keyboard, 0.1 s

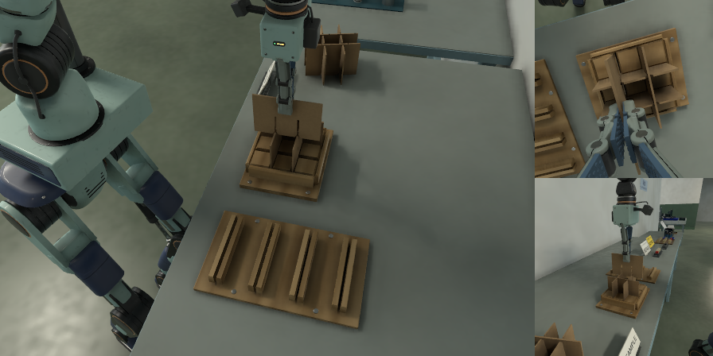R 18 521 619, 0 100 0, 25 0 97, 2. Camera 697, -2 76 65, 100 3 0

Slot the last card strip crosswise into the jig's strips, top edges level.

> f12 x2
